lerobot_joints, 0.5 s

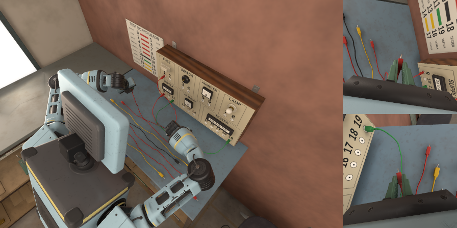R joints 126 19 -114 93 -110 89 -38, 582 -165 90, 38 -44 -81, -88 -44 -18, 12. L joints 130 57 -98 109 66 -87 118, 570 350 210, 49 28 -82, 82 -45 34, 12. Torso joints 433. Base. Camera 113 -419 1099, 44 40 -81, 68 -74 0
{"right_j1.pos": 125.6, "right_j2.pos": 19.3, "right_j3.pos": -114.2, "right_j4.pos": 93.4, "right_j5.pos": -110.0, "right_j6.pos": 88.7, "right_j7.pos": -37.7, "right_grip.pos": 11, "left_j1.pos": 130.1, "left_j2.pos": 57.1, "left_j3.pos": -97.9, "left_j4.pos": 109.4, "left_j5.pos": 66.1, "left_j6.pos": -87.3, "left_j7.pos": 118.4, "left_grip.pos": 11, "t1.pos": 432.8, "forward.pos": 0.0, "left.pos": 0.0, "turn_left.pos": 0.0}

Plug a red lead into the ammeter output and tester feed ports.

{"right_j1.pos": 126.9, "right_j2.pos": 23.5, "right_j3.pos": -114.5, "right_j4.pos": 99.0, "right_j5.pos": -117.1, "right_j6.pos": 79.4, "right_j7.pos": -43.9, "right_grip.pos": 0, "left_j1.pos": 128.5, "left_j2.pos": 49.6, "left_j3.pos": -93.7, "left_j4.pos": 117.2, "left_j5.pos": 64.3, "left_j6.pos": -81.3, "left_j7.pos": 127.1, "left_grip.pos": 0, "t1.pos": 434.9, "forward.pos": 0.0, "left.pos": 0.2, "turn_left.pos": 0.0}
